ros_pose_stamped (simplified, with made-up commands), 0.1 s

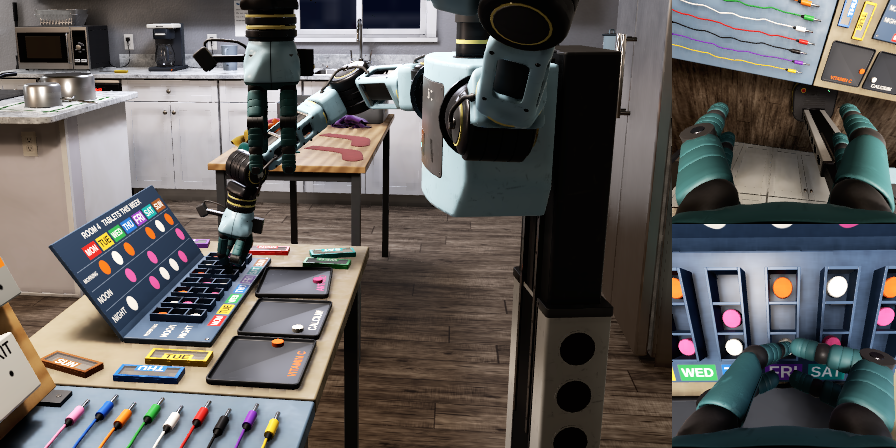R 485 -345 36, 20 -4 -98, -18 -98 0, 0, tips 1 2 132, 19 13 106, -19 13 105, -19 -13 105. L 357 312 400, 0 0 -100, 0 -100 0, 112, tips 19 66 131, 19 -66 131, -19 -66 131, -19 66 131. Base. Camera 318 1277 572, -3 -96 -26, -100 4 -1
right_pose: {position: {x: 0.4848, y: -0.3453, z: 0.0356}, orientation: {x: 0.991, y: -0.088, z: 0.102, w: 0.011}}
right_gripper: {position: 0.0000}
right_thumb: {thumb_x: 0.0013, thumb_y: 0.0022, thumb_z: 0.1317}
right_index: {index_x: 0.0186, index_y: 0.0131, index_z: 0.1058}
right_middle: {middle_x: -0.0186, middle_y: 0.0127, middle_z: 0.1053}
right_ring: {ring_x: -0.0186, ring_y: -0.0127, ring_z: 0.1053}
left_pose: {position: {x: 0.3573, y: 0.3121, z: 0.3999}, orientation: {x: 1.000, y: 0.000, z: 0.000, w: 0.001}}
left_gripper: {position: 0.1117}
left_thumb: {thumb_x: 0.0186, thumb_y: 0.0661, thumb_z: 0.1310}
left_index: {index_x: 0.0186, index_y: -0.0661, index_z: 0.1310}
left_middle: {middle_x: -0.0186, middle_y: -0.0661, middle_z: 0.1310}
left_ring: {ring_x: -0.0186, ring_y: 0.0661, ring_z: 0.1310}
base: {forward: 0.0000, left: 0.0000, turn_left: 0.000}

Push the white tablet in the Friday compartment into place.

right_pose: {position: {x: 0.4874, y: -0.3446, z: 0.0340}, orientation: {x: 0.991, y: -0.088, z: 0.101, w: 0.010}}
right_thumb: {thumb_x: 0.0009, thumb_y: 0.0002, thumb_z: 0.1321}
right_index: {index_x: 0.0186, index_y: 0.0129, index_z: 0.1058}
right_middle: {middle_x: -0.0186, middle_y: 0.0128, middle_z: 0.1057}
right_ring: {ring_x: -0.0186, ring_y: -0.0128, ring_z: 0.1052}
left_pose: {position: {x: 0.3579, y: 0.3117, z: 0.3999}, orientation: {x: 1.000, y: 0.000, z: -0.001, w: 0.001}}
